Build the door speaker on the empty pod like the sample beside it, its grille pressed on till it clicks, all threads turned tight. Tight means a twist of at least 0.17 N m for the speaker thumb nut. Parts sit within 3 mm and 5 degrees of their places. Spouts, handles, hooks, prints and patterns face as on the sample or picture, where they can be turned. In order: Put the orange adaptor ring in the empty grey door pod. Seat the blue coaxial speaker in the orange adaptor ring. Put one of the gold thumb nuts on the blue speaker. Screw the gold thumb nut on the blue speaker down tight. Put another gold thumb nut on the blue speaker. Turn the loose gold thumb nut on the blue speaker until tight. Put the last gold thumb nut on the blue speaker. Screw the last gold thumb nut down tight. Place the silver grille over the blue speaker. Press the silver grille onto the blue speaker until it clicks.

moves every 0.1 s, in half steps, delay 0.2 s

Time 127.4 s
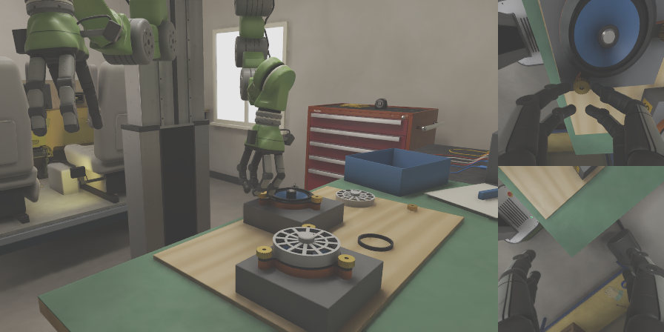C514 R437518386513599491517489402126t518426647i518574647m482574647r482426647e435483464 L507564455489599487578500437029t519523647i518478647m482482645r482518645e506506540

L514500499498384499500
L514498503498382499500
L512498507500390500500m500499500r500501500
L507498504500430500500
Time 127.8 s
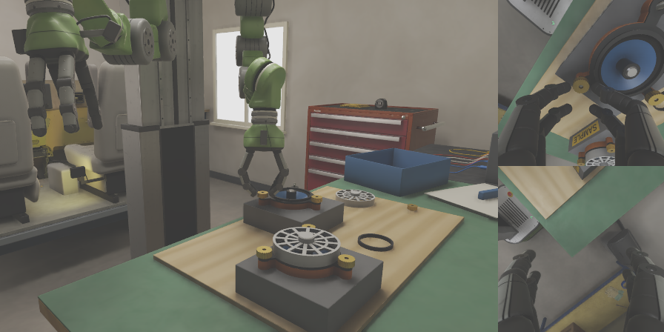C514 R437518386513599492517489402126t518426647i518574647m482574647r482426647e435483464 L511564455505598483597500525028t519522646i518478647m482479646r482521646e505505542

L504500502500472500500
hold
hold
L499502502500502500500t500498500i500503500m500502500r500498500
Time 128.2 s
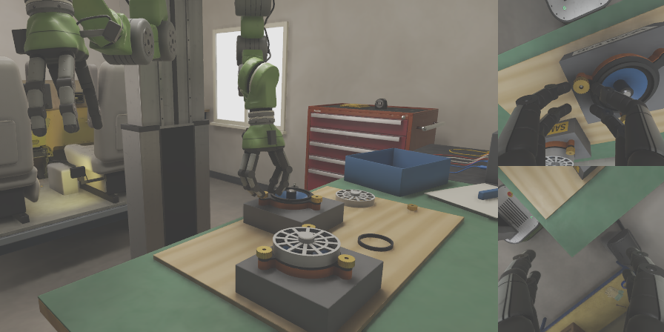C514 R437518386513599492517489402126t518426647i518574647m482574647r482426647e435483464 L512564455508599485589500545028t519522646i518478647m482478646r482522646e504504541

L499506502500504500500t500496500i500505500m500504500r500496500
L499506502498504499500i500505500
Lt500496500i500505500m500504500r500496500
Lt500501500i500505500m500504500r500496500
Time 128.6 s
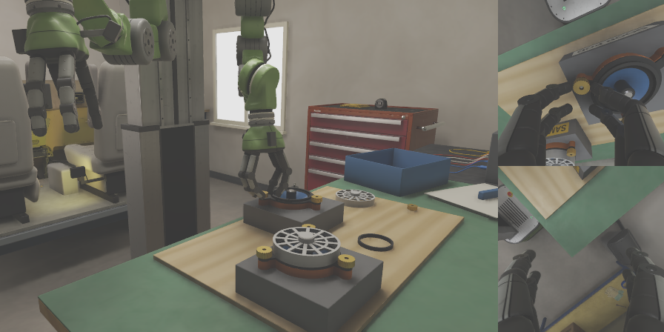C514 R437518386513599491517489402126t518426647i518574647m482574647r482426647e435483464 L512565454508598485590500544022t519519646i518481647m482481646r482519646e504504541

Li500500499m500504500r500496500
Li500500499m500504500r500496500
Lm500504500r500496500
Lm500504500r500496500
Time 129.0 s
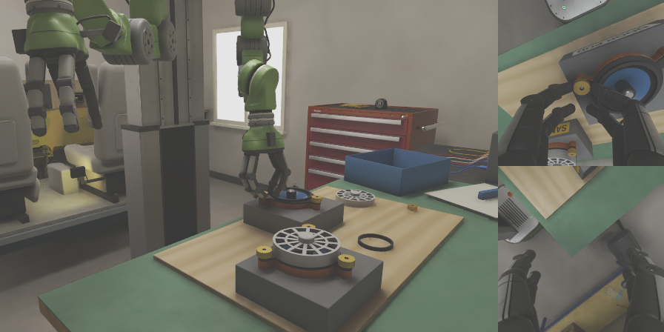C514 R437518386513599491517489402126t518426647i518574647m482574647r482426647e435483464 L511565454508598484590500543022t519520646i518482646m482486646r482514646e504504542

Lm500504500r500496500
Lm500504500r500496500
L500498504500502500500m500504500r500496500
L498498504500510500500m500504500r500496500
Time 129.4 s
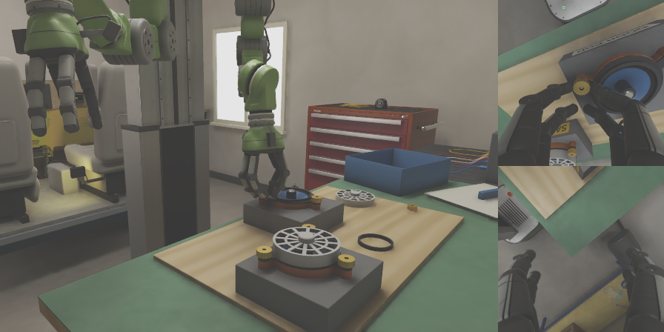C514 R437518386513599491517489402126t518426647i518574647m482574647r482426647e435483464 L512565454508598484590500543022t519520646i518481646m482489646r482511646e504504542

L497500501499524502500m500504500r500496500
Re500498500 L493500501499558502500m500502500r500498500e504514502
L490498501500590500500t500484494i500523490m500521488r500478488
L487498502500608500500t500469484i500543473m500540469r500460469
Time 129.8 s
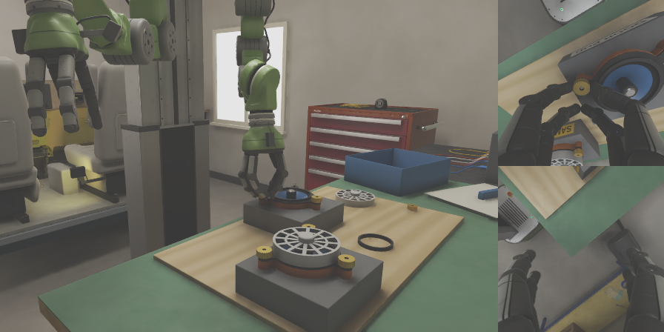C514 R437518386513599491517489402126t518426647i518574647m482574647r482426647e435483464 L511565454504598483597500525022t519519646i518481646m482493647r482507647e505505542

L486500504500610500500t500460473i500553456m500549451r500451451
L487498507500610500500m500547453
L488498509500604500500i500552457m500547453
L494498508500568500500r500453453
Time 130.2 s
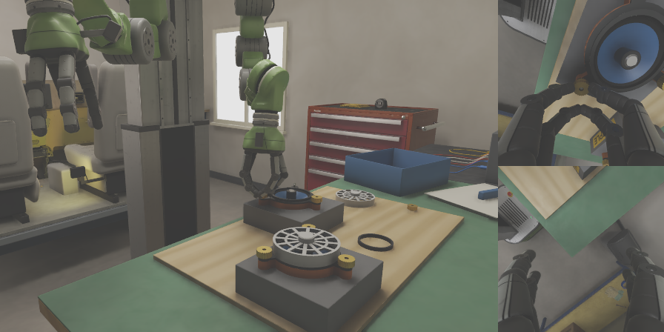C514 R437518386513599491517489402126t518426647i518574647m482574647r482426647e435483464 L508565455491599485587500450016t519516645i518484645m482496645r482504645e506507541

L497498505500528500500t499462475
hold
hold
L498498504498520499500
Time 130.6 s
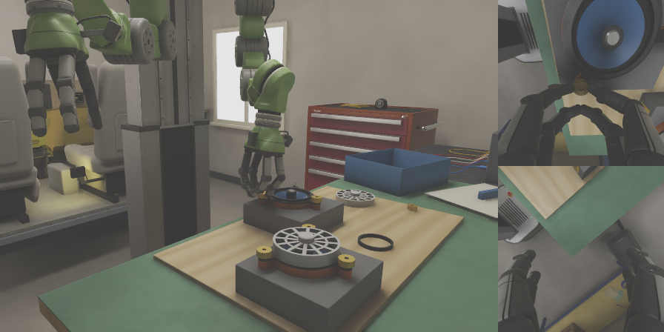C514 R437518386513599491517489402126t518426647i518574647m482574647r482426647e435483464 L507565456487599489568500426016t519516645i518484645m482496644r482504645e506507539

L497498505498538499500
L497498505500532500500
hold
hold
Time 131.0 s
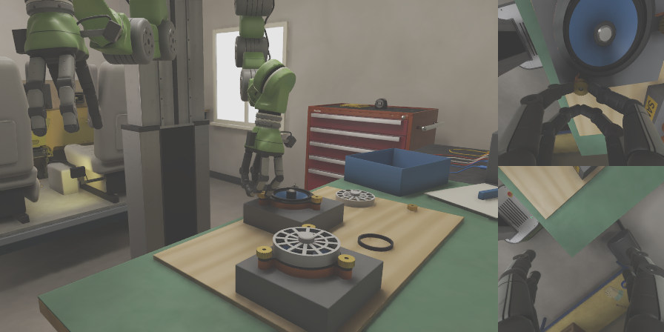C514 R437518386513599491517489402126t518426647i518574647m482574647r482426647e435483464 L506565456485598491554500416016t519516645i518484645m482496644r482504645e506507539

L497498505500522500500
L496498507500540500500
L497498505500532500500
L498498504498514499500
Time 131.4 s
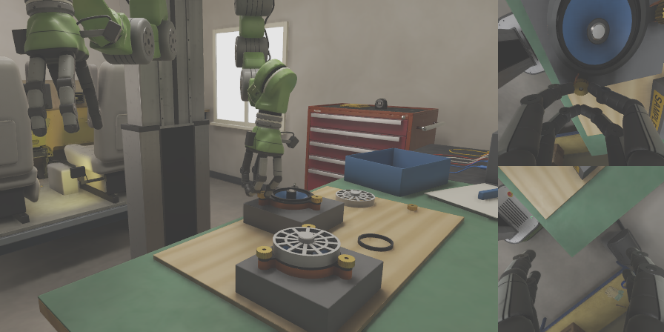C514 R437518386513599491517489402126t518426647i518574647m482574647r482426647e435483464 L506565457484598493541501409016t519516645i518484645m482496644r482504645e507507537

hold
hold
L499498506500522500500
L498498508500540500500
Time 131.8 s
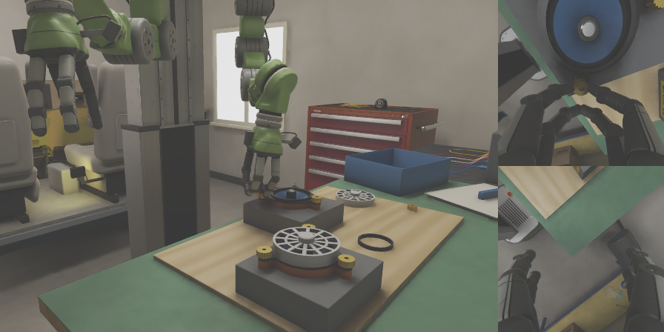C514 R437518386513599491517489402126t518426647i518574647m482574647r482426647e435483464 L506565457484599494536500407016t519516645i518484645m482496644r482504645e507507537

L498498508500532500500
hold
hold
L498498504500514500500
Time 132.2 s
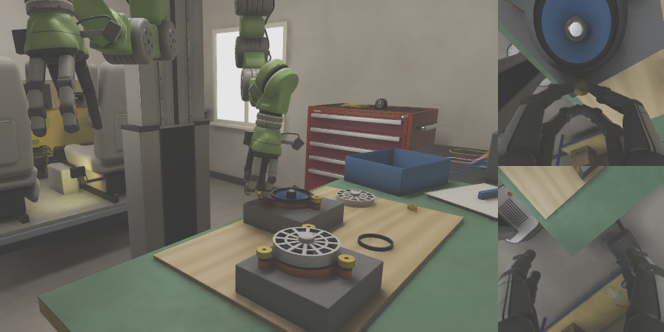C514 R437518386513599492517489402126t518426647i518574647m482574647r482426647e435483464 L506565458483599497518500402016t519516645i518484645m482496644r482504645e507507536

L497498505500526500500
L499498506500522500500
L498498504
hold
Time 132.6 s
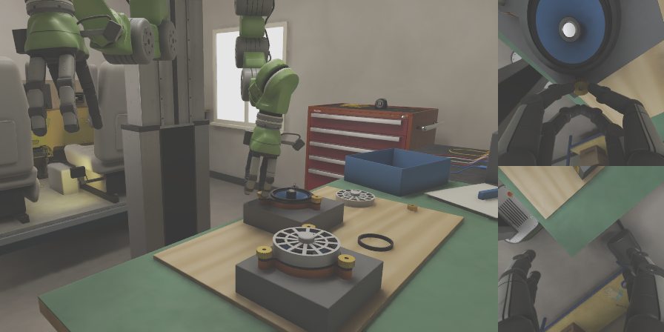C514 R437518386513599491517489402126t518426647i518574647m482574647r482426647e435483464 L506565458483598499506500400016t519516645i518484645m482496644r482504645e507507535

hold
L499498506499518502500
L499498506499532502500
L499498506500526500500
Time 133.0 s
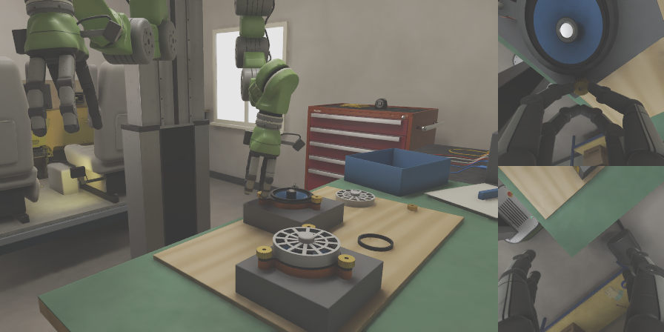C514 R437518386513599491517489402126t518426647i518574647m482574647r482426647e435483464 L506565458482598500502500400016t520516645i518484645m482496644r482504645e507507535

hold
hold
L499498502498494499500t499471483i501544470m500540468r500460467
L499498502498488499500t500489496i500518493m500516492r500484492
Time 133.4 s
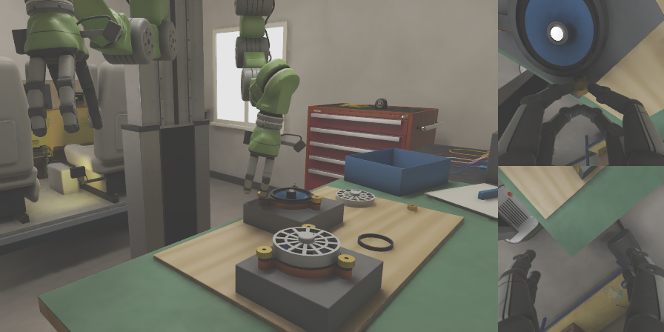C514 R437518386513599492517489402126t518426647i518574647m482574647r482426647e435483464 L506565459482598502492501400016t520515645i518484645m482496644r482504645e507506534

L499498502500490500500t500501500i500500501m500500501r500500501
L499496502t500501500i500499500m500499500r500501500
L499484502t500501499i500499499m500499499r500501499
L499470502t500501500i500498500m500499499r500501499
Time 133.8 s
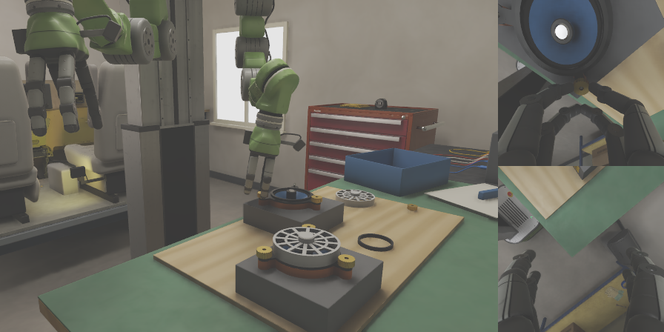C514 R437518386513599491517489402126t518426647i518574647m482574647r482426647e435483464 L505565458482598501498501400020t520518645i518482646m482494646r482507646e507506535

L501454503t499505500i500495500m500494500r500506500
L500446504t499511502i500490501m500483501r500517501
L501448503t499509501i500493500m500482501r500518501
L501458503t499505501i500496500
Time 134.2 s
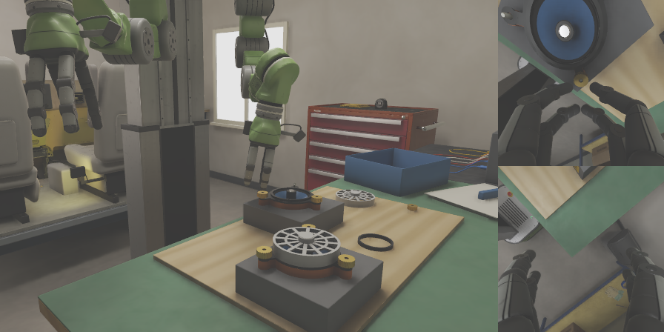C514 R437518386513599492517489402126t518426647i518574647m482574647r482426647e435483464 L505555458483598501498500400033t519525646i518476646m482484646r482516646e507504534

L501476503500500500500t499500500
Lm500497500r500503500
hold
Li500499500m500499500r500501500
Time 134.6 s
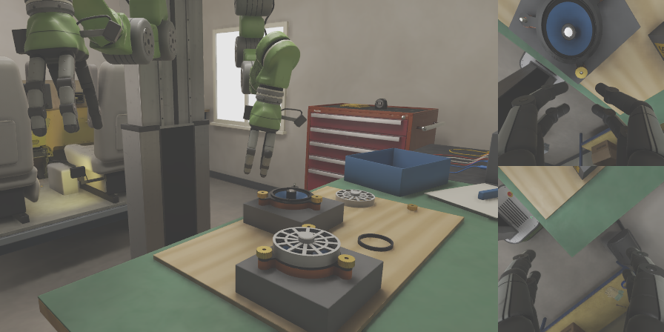C514 R437518386513599492517489402126t518426647i518574647m482574647r482426647e435483464 L505551458483598500498500400037t518527646i518474646m482474646r482526647e507501534

B499501500
B493506500
B482516500
L498496508 B470526500
B461534500
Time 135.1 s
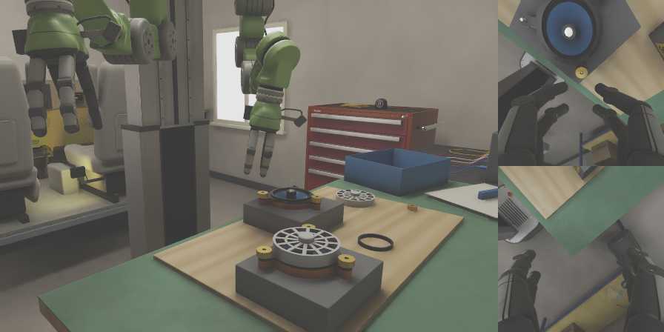C514 R437519388513599492517490402126t518426647i518574647m482574647r482426647e435483468 L505552461482598501498501400038t518527646i518473646m482473646r482527647e507501538

B458536499
B462533499
B471525500
B483514500
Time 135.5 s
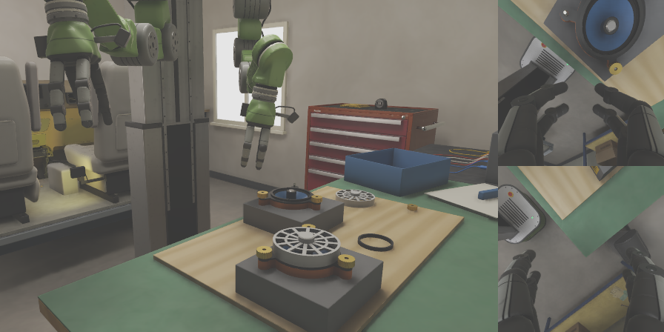C514 R434517410513599491516489402126t518426647i518574647m482574647r482426647e432482490 L502550482483598500497500400038t518527646i518473646m482473646r482527647e504501560

hold
hold
hold
hold
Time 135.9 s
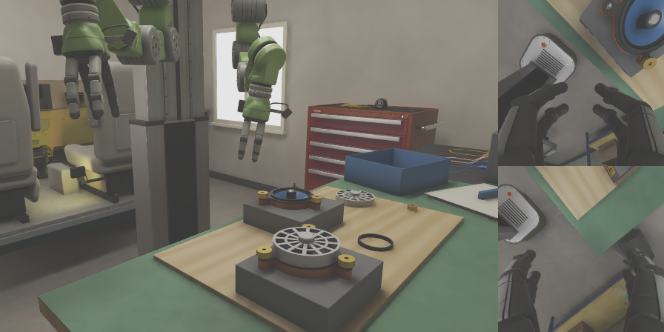C514 R433517418513599491517489402126t518426647i518574647m482574647r482426647e431483494 L501551490483598500498500400038t518527646i518473646m482473646r482527647e503501564

hold
hold
hold
hold
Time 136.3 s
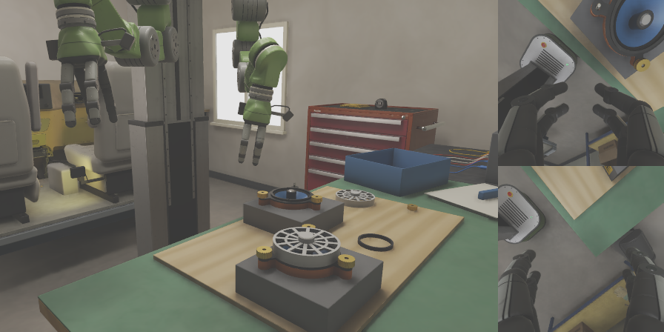C514 R433518416513599491516489402126t518426647i518574647m482574647r482426647e431483495 L501551488483598501497500400038t518527646i518473646m482473646r482527647e503501565

hold
hold
L507490504501490498500t500499500i500501500m500501500r500499500
L516478509499478497500t500496500i500506499m500506499r500494499
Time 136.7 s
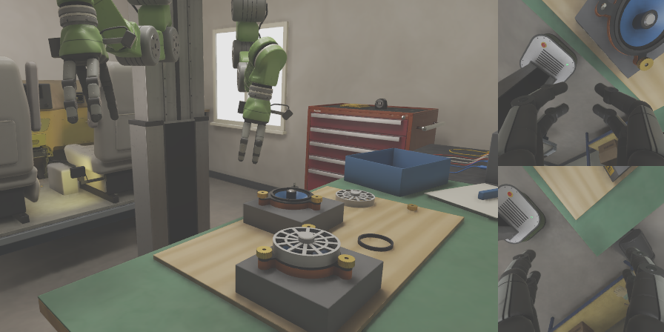C514 R433518417513599492516489402126t518426647i518574647m482574647r482426647e431483494 L501551489483598501497500400038t518527646i518473646m482473646r482527647e503501564

L534478514498454495500t500499500i500501500m500501500r500499500
L549488515499428493500t500496499i500507498m500507498r500492498
L562496515499406493500t500502501i500498501m500498501r500502501
L568498514497394494500
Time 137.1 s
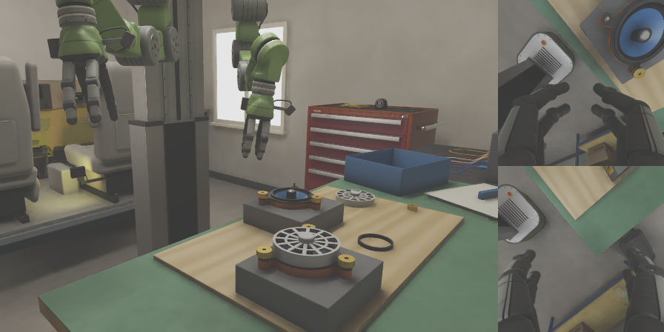C514 R433518417513599491516489402126t518426647i518574647m482574647r482426647e431483495 L506548490486599497521500402033t518525646i518476646m482476646r482524646e504500568

L570500513494388494500m500496501
L569500512490386497500
L567500511486384501500r500501500
L564502507482386504500
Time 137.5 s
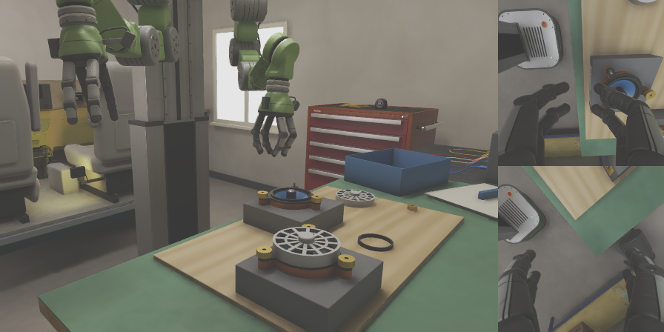C514 R433518417513599492516490402126t518426647i518574647m482574647r482426647e431483494 L521548492496599487582496443036t518526647i518474647m482475647r482525647e505500575

L564504503479386509500
L564502498475388512500
L566502495474390515500
L566502492470390518500
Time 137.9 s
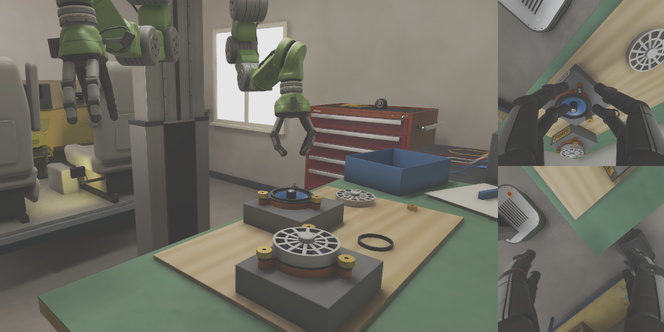C514 R433518417513599491516489402126t518426647i518574647m482574647r482426647e431483494 L534548492507597475598499522036t518526647i518474647m482474646r482526647e505501580

L569502490466392520500
L570500488463394523500
L575498488461396527500
L577498487457396529500
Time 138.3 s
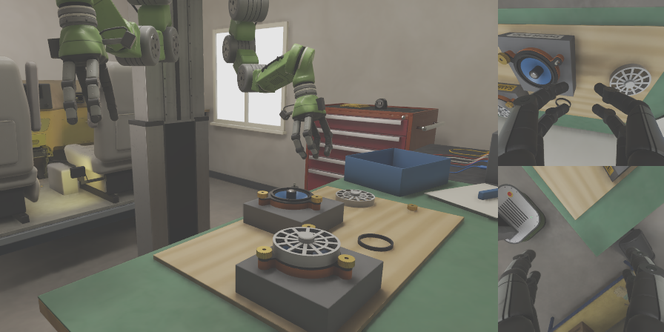C514 R433518417513599491516489402126t518426647i518574647m482574647r482426647e431483494 L549549489518592464554521582036t518526647i518474647m482474646r482526647e506502581

L581496485453398532500
L584494484452402535500
L586492487448406538500
L590490489444406540500
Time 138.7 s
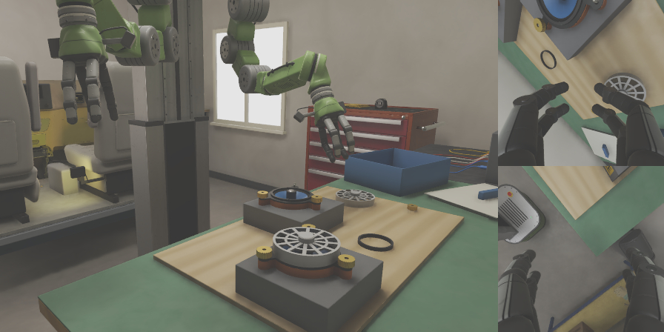C514 R433518417513599491516489402126t518426647i518574647m482574647r482426647e431483494 L566548486529584454481552583036t518526647i518474647m482474646r482526647e508503580

L591490495442410544500
L593488496440412545500
L596490499436416547500
L595496501435420549500
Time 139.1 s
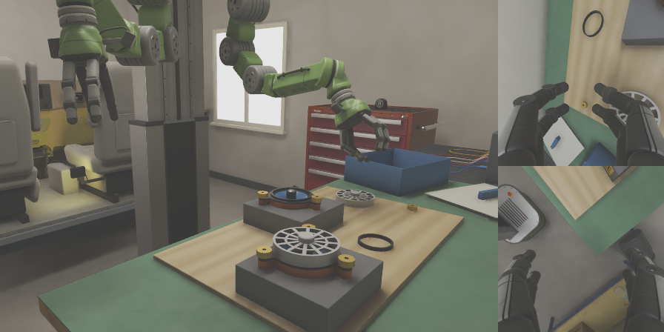C514 R433518417513599491516489402126t518426647i518574647m482574647r482426647e431483494 L585546483538575445424559528036t518526647i518474647m482474646r482526647e513503577

L592520506434424551500
L584548509438432548500
L562574508452452538500
L540588506469470524500
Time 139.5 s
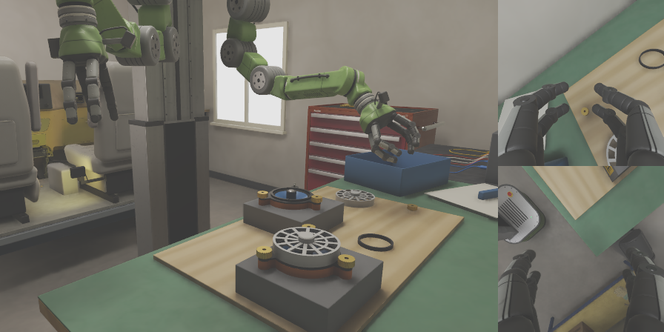C514 R433518417513599491516489402126t518426647i518574647m482574647r482426647e431483494 L604548483547563438412525459036t518526647i518474647m482474646r482526647e520504575

L520586504483484511500
L507576504491492504500
L499558502
L496542503499500502500
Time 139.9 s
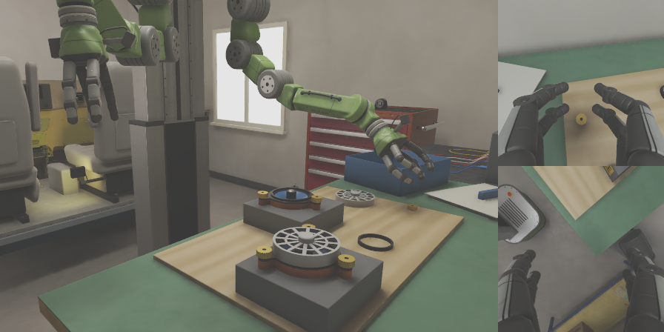C514 R433518417513599491516489402126t518426647i518574647m482574647r482426647e431483494 L613564484550558435420501439036t518526647i518474647m482474646r482526647e524508572

L499520502
L499508502500500500500
hold
hold
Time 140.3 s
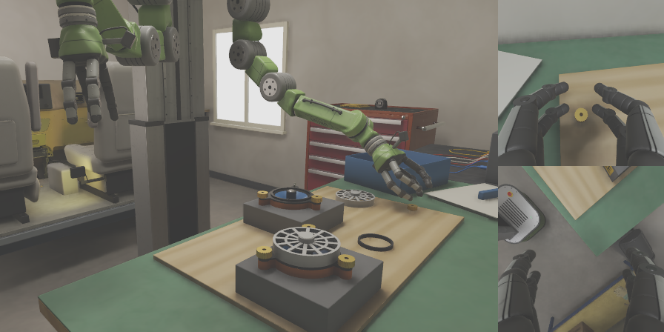C514 R433518417513599491516489402126t518426647i518574647m482574647r482426647e431483494 L613572484550557435421500439036t518526647i518474647m482474646r482526647e526509571

hold
hold
L496508503
L495518504
L496524503
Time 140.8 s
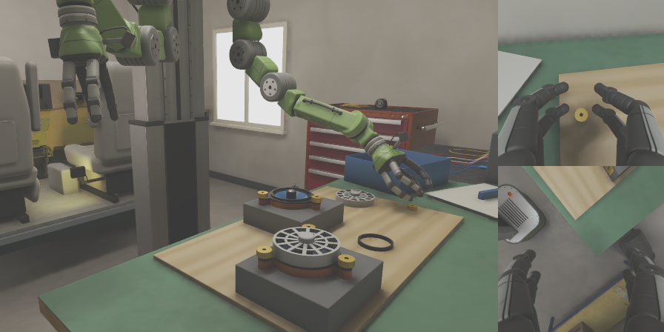C514 R433518417513599491516489402126t518426647i518574647m482574647r482426647e431483494 L612573484550557435421500439036t518526647i518474647m482474646r482526647e526509571

L499524502
L499520502
L498516504
L499506502
